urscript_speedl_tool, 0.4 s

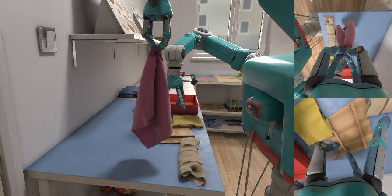R 114 242 857, 0 100 -1, -94 -1 -34, 27, tips 0 -20 123, 92 0 112, 0 20 123, -95 0 110. L 30 3 600, 1 100 -1, -82 0 -57, 4, tips 0 8 119, 8 0 120, 0 -9 120, -8 0 120. Base. Camera 371, 0 24 97, 100 0 0

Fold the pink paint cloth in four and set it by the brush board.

speedl(in_tool([0.000, 0.000, 0.000, 0.00, 0.00, 0.00]), a=5) # right
rq_move(200) # right
set_thumb([0.000, 0.000, 0.000]) # right
set_index([0.000, 0.000, 0.000]) # right
set_middle([0.000, 0.000, 0.000]) # right
set_ring([0.000, 0.000, 0.000]) # right
speedl(in_tool([0.000, 0.000, 0.000, 0.00, 0.00, 0.00]), a=5) # left
rq_move(255) # left
set_thumb([0.000, 0.000, 0.000]) # left
set_index([0.000, 0.000, 0.000]) # left
set_middle([0.000, 0.000, 0.000]) # left
set_ring([0.000, 0.000, 0.000]) # left
set_base([0.000, 0.000, 0.000])
